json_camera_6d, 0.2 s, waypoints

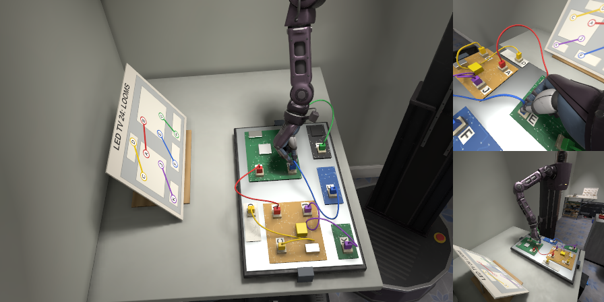R 195 28 1164, 41 82 40, -90 42 5, 0, tips 12 35 106, 14 45 106, 5 38 53, -8 36 47, -18 35 42. Base. Camera 1040, -6 -62 -78
{"arm": {"position": [0.195, 0.028, 1.164], "rotation": [0.126, 0.387, -0.914, -0.905, 0.422, 0.054], "gripper": 0.000, "thumb": [0.012, 0.035, 0.106], "index": [0.014, 0.045, 0.106], "middle": [0.005, 0.038, 0.053], "ring": [-0.008, 0.036, 0.047], "little": [-0.018, 0.035, 0.042]}, "base": [0.000, 0.000, 0.000]}

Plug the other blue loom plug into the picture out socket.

{"arm": {"position": [0.195, 0.030, 1.165], "rotation": [0.125, 0.387, -0.914, -0.905, 0.423, 0.055], "gripper": 0.000, "thumb": [0.015, 0.057, 0.097], "index": [0.019, 0.022, 0.095], "middle": [0.005, 0.038, 0.053], "ring": [-0.008, 0.036, 0.046], "little": [-0.018, 0.035, 0.042]}, "base": [0.000, 0.000, 0.000]}
